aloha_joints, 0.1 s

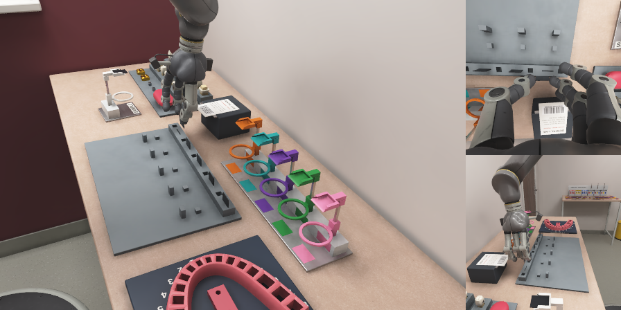R joints -31 57 17 82 -29 60 -87, 488 417 963, -15 -4 -99, -52 86 4, 26, tips 0 -27 177, 30 38 178, 0 22 180, -30 38 178. Torso joints 926. Base. Camera 722 -516 1463, -8 83 -56, 99 12 4
[-0.548, 0.988, 0.290, 1.433, -0.501, 1.051, -1.520, 0.17, 0.000, -0.027, 0.177, 0.030, 0.038, 0.178, 0.000, 0.022, 0.180, -0.030, 0.038, 0.178, 0.926, 0.000, 0.000, 0.000]

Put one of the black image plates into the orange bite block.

[-0.517, 0.882, 0.276, 1.625, -0.483, 0.769, -1.410, 0.01, 0.000, -0.017, 0.174, 0.030, 0.038, 0.178, 0.000, 0.007, 0.174, -0.030, 0.038, 0.178, 0.926, 0.000, 0.000, 0.000]
